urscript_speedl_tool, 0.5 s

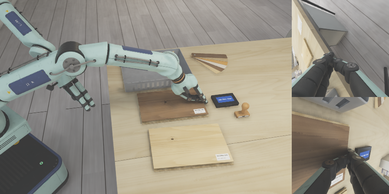R 245 761 756, 57 82 9, 81 -57 13, 0, tips 0 22 172, 15 29 192, -15 30 192. L -273 738 706, 54 77 -35, -64 64 42, 0, tips 0 -23 171, 15 -28 191, -15 -29 192. Camera 777, 0 70 71, 100 -1 0

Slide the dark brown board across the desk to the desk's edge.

speedl(in_tool([-0.006, -0.142, -0.107, 0.26, 0.01, 0.00]), a=5) # right
rq_move(255) # right
set_thumb([0.000, -0.011, 0.011]) # right
set_index([0.000, 0.002, 0.000]) # right
set_middle([0.000, -0.009, -0.002]) # right
speedl(in_tool([-0.002, 0.016, 0.022, 0.00, 0.00, 0.00]), a=5) # left
rq_move(255) # left
set_thumb([0.000, -0.001, 0.004]) # left
set_index([0.000, 0.007, -0.001]) # left
set_middle([0.000, 0.002, -0.004]) # left
